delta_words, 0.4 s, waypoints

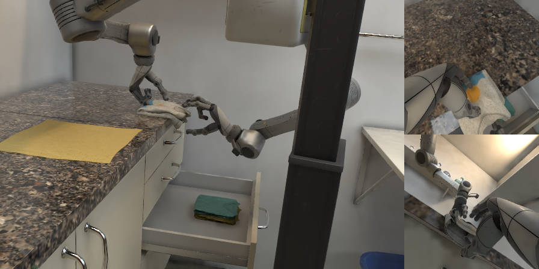R -19 339 1325, -97 17 16, -17 -99 2, 77, tips 11 4 134, 25 97 136, 7 97 135, -11 43 72. L -129 290 1334, 61 77 17, 79 -56 -25, 33, tips 13 -17 134, 16 -84 136, 7 -47 80, -11 -44 71. Base. Camera 742, 2 28 96, 100 -8 0

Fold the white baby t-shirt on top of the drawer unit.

R left 20 down 1 away 1 tipaway 0 open 1t500500500i500501499m500500500r500499499 L right 0 open 1t500501500i500499500m500500499r500500500 B500500500
